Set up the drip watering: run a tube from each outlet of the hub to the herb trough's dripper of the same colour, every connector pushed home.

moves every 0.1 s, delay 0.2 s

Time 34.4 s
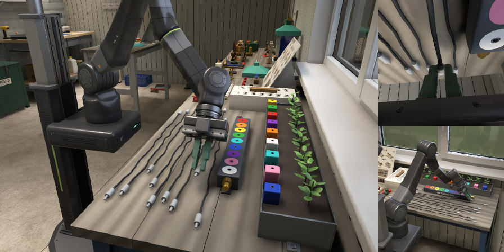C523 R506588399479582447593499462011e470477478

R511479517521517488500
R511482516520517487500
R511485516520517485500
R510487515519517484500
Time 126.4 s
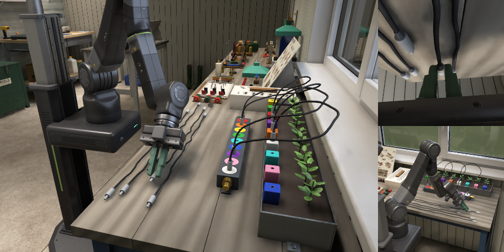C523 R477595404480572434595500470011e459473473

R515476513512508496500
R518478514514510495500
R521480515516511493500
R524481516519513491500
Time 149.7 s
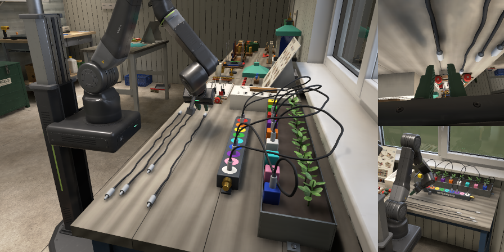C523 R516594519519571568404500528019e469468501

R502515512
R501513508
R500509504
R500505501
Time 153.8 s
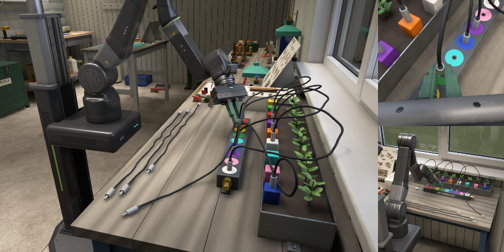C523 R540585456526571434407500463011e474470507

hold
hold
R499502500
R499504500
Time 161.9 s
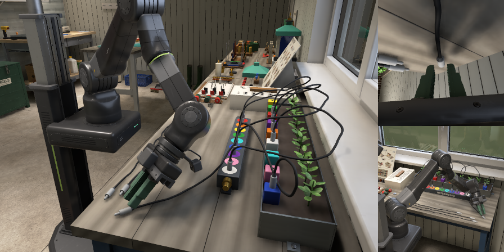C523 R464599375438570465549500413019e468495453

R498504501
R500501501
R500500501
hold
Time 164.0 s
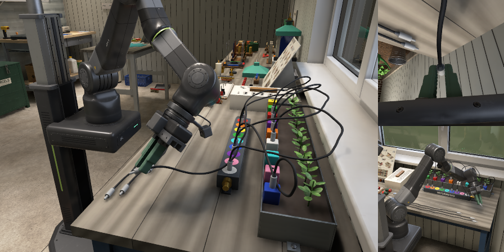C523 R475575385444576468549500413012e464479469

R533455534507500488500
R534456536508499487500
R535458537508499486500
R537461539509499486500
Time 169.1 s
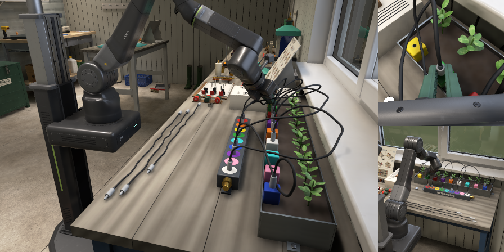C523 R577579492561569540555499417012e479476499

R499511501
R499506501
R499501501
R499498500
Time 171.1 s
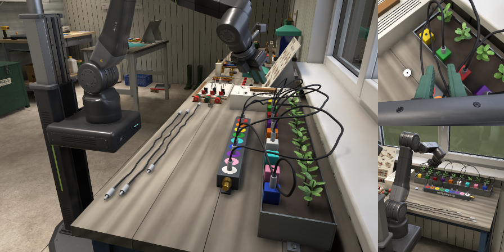C523 R557552481547581535561499421019e458462502

R447485476484489518500
R444493476481488519500
R443500475479488519500
R444506474478488518500
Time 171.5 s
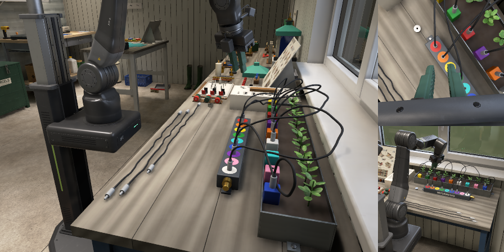C523 R535545471520596521572500431019e449458506

R445510473478487517500
R446515473477487517500
R447519471476487515500
R448525469475487514500
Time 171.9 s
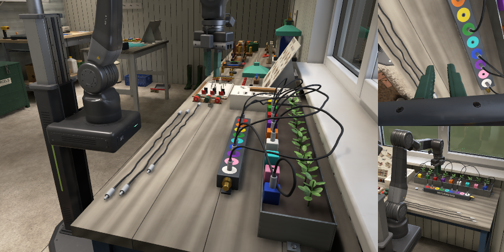C523 R512548460494599491584500445019e442455509

R449529468475488512500
R453534468477489511500
R456538468479490509500
R463542470482491507500
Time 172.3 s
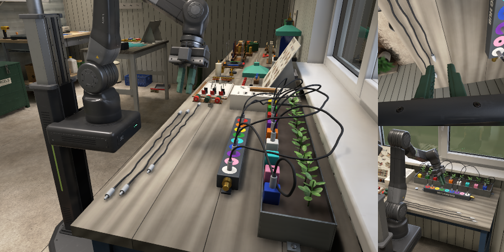C523 R491560447481588456592500460019e439454510

R470544474485492505500
R478543479488494504500
R485540485492495502500
R491534489495497501500
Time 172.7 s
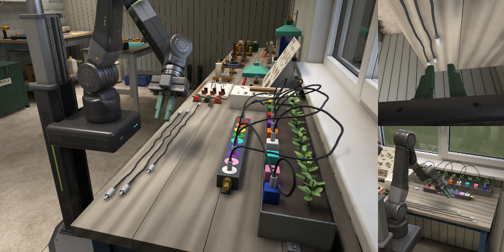C523 R478577435480574436595500470019e449458501

R494527492
R497516496
hold
hold
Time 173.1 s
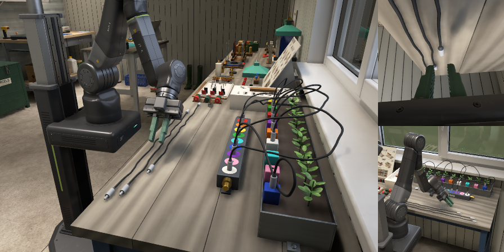C523 R475589431481571432596500473019e458464491

hold
R499504494
R497508488
R496512483
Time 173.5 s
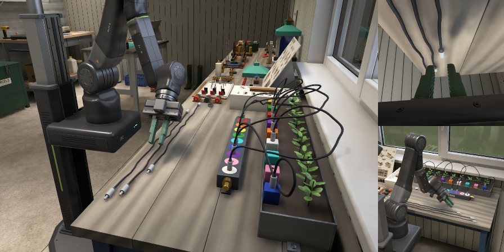C523 R475590431481571432596500473019e458465490

R496513482
R496514483
R496513485500501500500
R497513488
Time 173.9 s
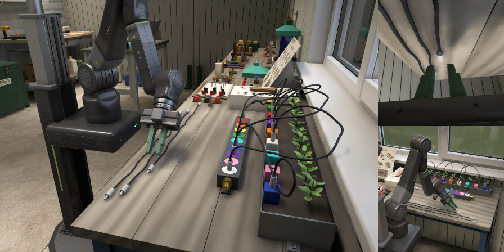C523 R473595423481571432596500473019e460469482

R498512492500500500500
R499508496
R500505499
R501504500
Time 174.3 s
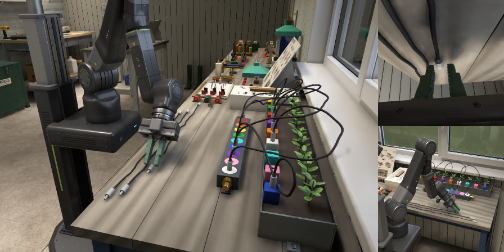C523 R473600419480571432596500472019e462473476

R501505501
hold
R499501501
R499500501500500500481
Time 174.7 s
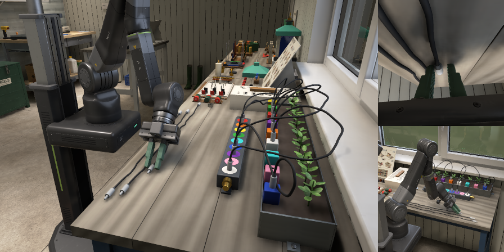C523 R473602419480571432596500472019e463474474

hold
hold
hold
hold
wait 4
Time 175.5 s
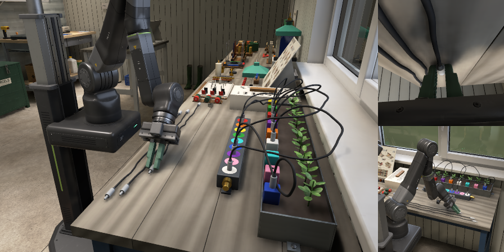C523 R473602419480571432596500472011e463474474

hold
R500490503
R503479505
R507473507503502499500
R510473508507505498500
R514475509509507497500
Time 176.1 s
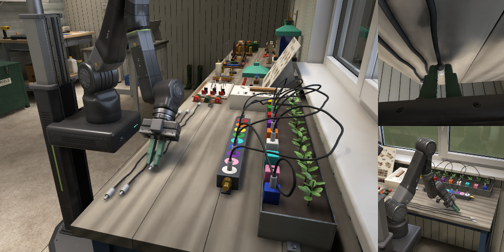C523 R474597420480571433596500472011e460470481

R517477510511507496500
R520479511513509495500
R522480512515510494500
R526481513518512492500
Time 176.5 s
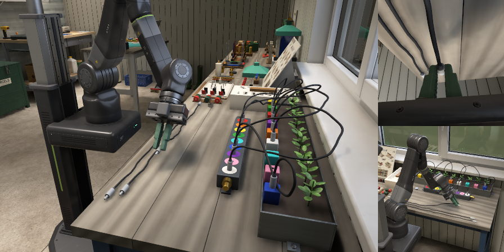C523 R481587423479581446593500463011e456464491

R528482514521514490500
R530484514522515487500
R530486513521515486500
R528488512520515485500
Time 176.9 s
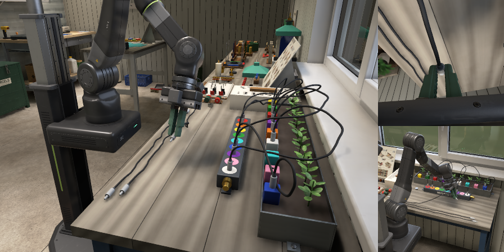C523 R492579428483595473584500446011e454462493

R527490512519515484500
R527492511519515483500
R527493511518515482500
R527495511516516481500
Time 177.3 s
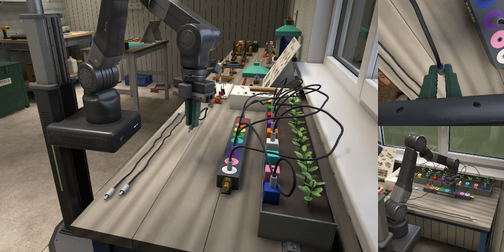C523 R505574433503600502571499429011e453463489

R527496512515516480500
R528498513514515479500
R530501514513515478500
R533506516512515479500
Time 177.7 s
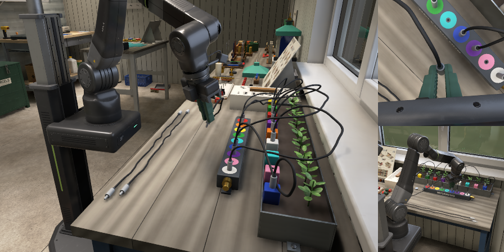C523 R517572437533592521553500415011e451464485

R534511517510514481500
R529519515506510486500
R522525511503506491500
R513527507
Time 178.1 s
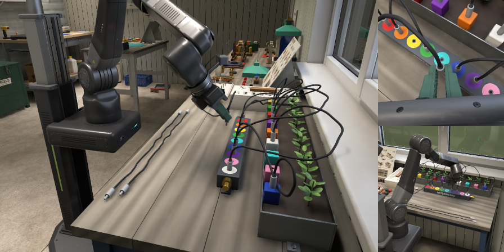C523 R532575443562574524535500406011e454466482

R506524504
R501514502
hold
hold
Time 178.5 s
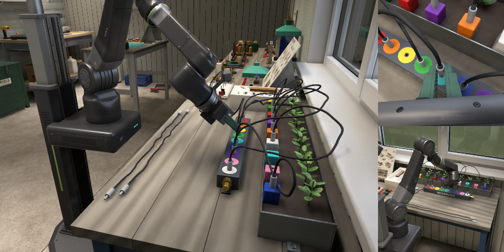C523 R537586445567571523532500405011e460471478

hold
hold
hold
hold
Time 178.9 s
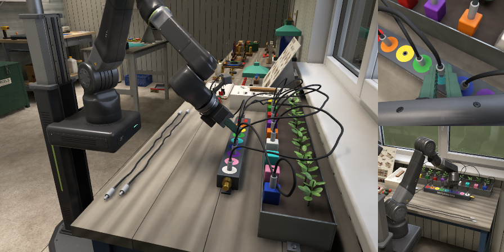C523 R537586445567571523532500405011e460471478

R499502502
R499505502
R499506502
R499506501
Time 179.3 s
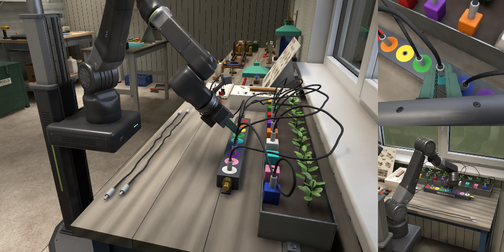C523 R537587445567571523532500405011e460471477

R499507501
R499509501
R499511501
R499514501
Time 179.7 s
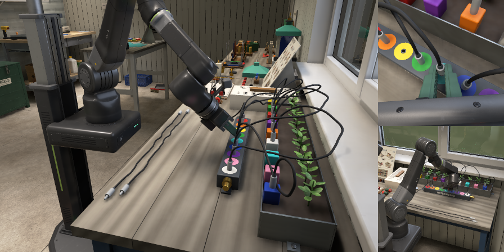C523 R537589446567570523532500405011e461473476

R499516501
R499519501
R499519501
R499517501
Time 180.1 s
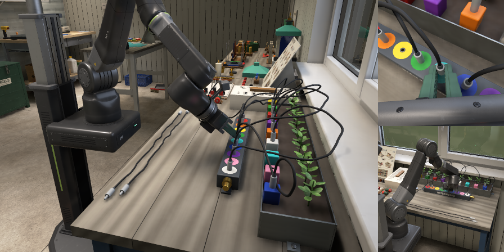C523 R537590445569568523532499405011e462474474

R499510501
R499505501
R499501501
R499498501
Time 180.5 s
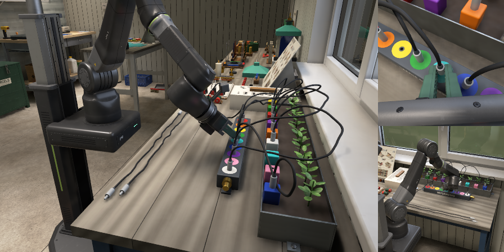C523 R537591445569569523532499405011e462474474

hold
hold
R499497501500500500510
R498497501500500500508
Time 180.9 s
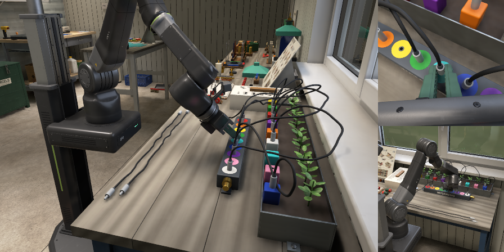C523 R537591445567571523532500405011e462473475

hold
hold
hold
hold
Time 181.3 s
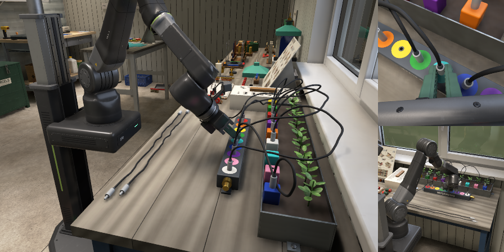C523 R537591445567571523532500405019e462473476

R499499500
R492491498
R484480496
R478467496500501500500
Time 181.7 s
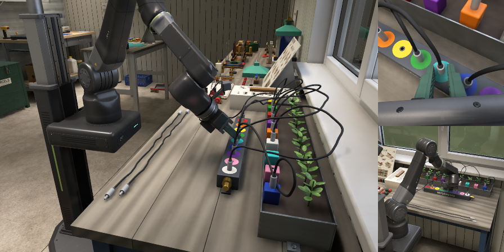C523 R536589445567571523532500405019e460472476

R477457498499502502500
R479450506498506506500
R483449516497510511500
R488456525497512513500
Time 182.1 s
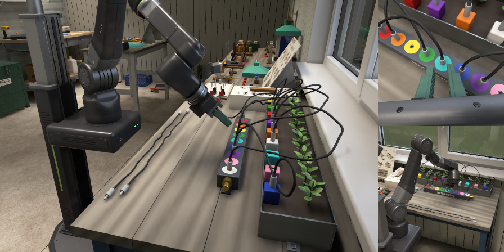C523 R527573444565574519528500404019e448462486

R493466530497513513500
R497477533498513513500
R499483535498513513500
R499488536499514514500
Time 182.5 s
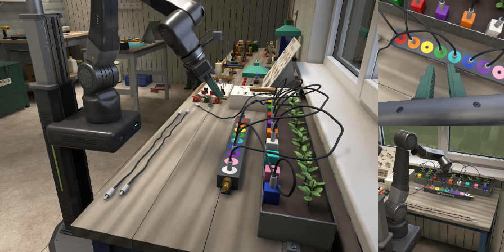C523 R523557456552585505510500401019e437454505

R499490538500515515500
R499493540502517517500
R499496543503519519500
R500499545504520521500
